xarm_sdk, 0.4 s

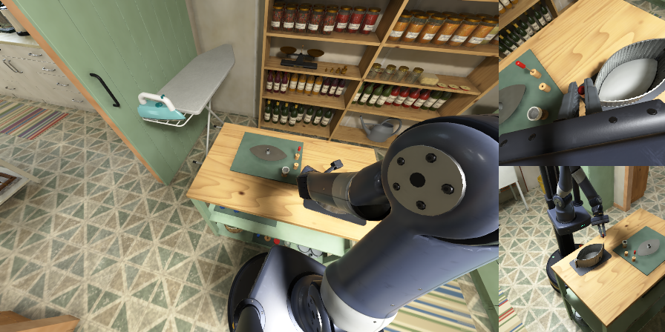R 452 118 962, 73 -16 -67, -21 -98 0, 11. Base. Camera 4 190 1524, 51 29 -81, 49 -87 0
arm.set_servo_cartesian([452.4, 118.3, 962.3, 179.8, -48.3, -12.1])
arm.set_gripper_position(85)
base.move(0.0, 0.0, 0.0)

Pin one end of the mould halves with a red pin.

arm.set_servo_cartesian([452.8, 118.3, 952.2, 179.9, -48.3, -12.2])
arm.set_gripper_position(0)
